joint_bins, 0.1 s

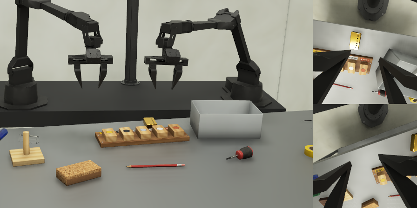R joints 41 7 93 -1 79 38, 358 -211 993, 2 0 -100, -5 100 0, 56. L joints 55 31 57 -3 87 56, 369 46 992, 9 -4 -100, -2 100 -4, 58. Camera 2098 -296 1508, -93 17 -31, 17 99 5

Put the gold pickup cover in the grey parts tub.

122 122 133 129 130 122 214 129 140 116 128 128 129 224
